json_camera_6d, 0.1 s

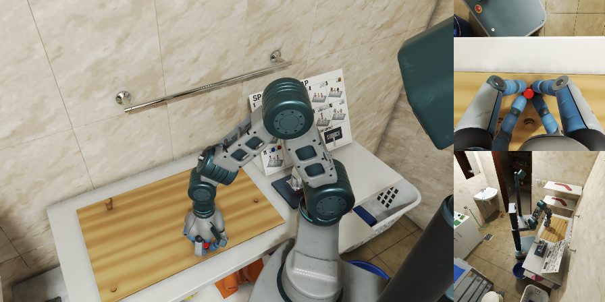R -63 275 1025, -2 74 67, -97 -19 18, 23, tips 0 -21 158, 20 0 158, 0 21 158, -21 0 158. Base. Camera 916, 2 -74 -67
{"arm": {"position": [-0.063, 0.275, 1.025], "rotation": [-0.260, 0.642, -0.721, -0.966, -0.186, 0.183], "gripper": 0.023, "thumb": [0.000, -0.021, 0.158], "index": [0.020, 0.000, 0.158], "middle": [0.000, 0.021, 0.158], "ring": [-0.021, 0.000, 0.158]}, "base": [0.000, 0.000, 0.000]}

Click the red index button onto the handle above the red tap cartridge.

{"arm": {"position": [-0.063, 0.276, 1.026], "rotation": [-0.259, 0.642, -0.721, -0.966, -0.184, 0.184], "gripper": 0.003, "thumb": [0.000, -0.016, 0.158], "index": [0.015, 0.000, 0.158], "middle": [0.000, 0.016, 0.158], "ring": [-0.016, 0.000, 0.158]}, "base": [0.000, 0.000, 0.000]}
